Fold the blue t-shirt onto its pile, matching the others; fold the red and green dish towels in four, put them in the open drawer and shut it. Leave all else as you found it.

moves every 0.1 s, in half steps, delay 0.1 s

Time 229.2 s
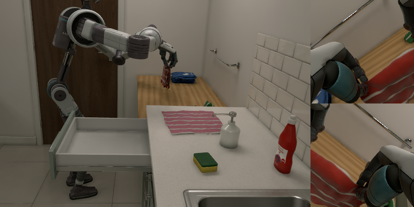C520 R527608761508600501598492520002t522548651i530570654m506571653e481562640 L525610808508600500400508501000t522449652i530430654m506430654e426620876

L498490500
hold
hold
hold
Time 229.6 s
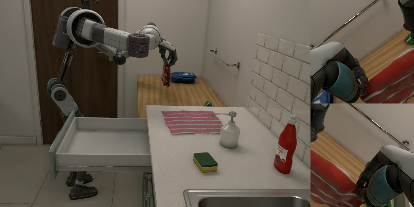C520 R527606761509600501598491520002t522548651i530570654m506571653e481560640 L524608808509600500400509501000t522449652i530430654m506430654e427619876

R500498500
L500500500
R498496500
hold
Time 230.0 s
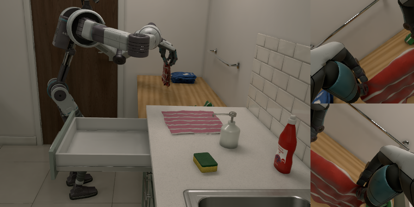C520 R527606761509600501598491520002t522548651i530570654m506571653e481560640 L524608808509600500400509501000t522449652i530430654m506430654e427619876

R500500500
hold
hold
hold
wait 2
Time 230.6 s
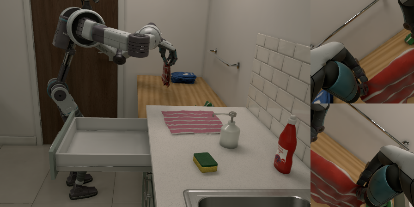C520 R527605761509600501598491520002t522548651i530570654m506571653e481560640 L524608808509600500400509501000t522449652i530430654m506430654e427619876

hold
hold
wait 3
B496500500
B487500500
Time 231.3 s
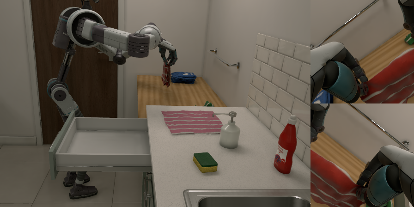C520 R527605761508600501598491520002t522548651i530570654m506571653e481560640 L524608808509600500400509501000t522449652i530430654m506430654e427619876

B477500500
B467499500
R490492497502500498500 L491492495500500498500 B457499500
B449499500
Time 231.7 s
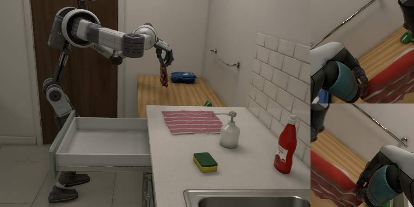C520 R517606757508600501598492520002t522548651i530570654m506571653e473560636 L515608803508600500400508501000t522449652i530430654m506430654e419619872

R496498497 B443500500
B438499500
B434499500
B432499500
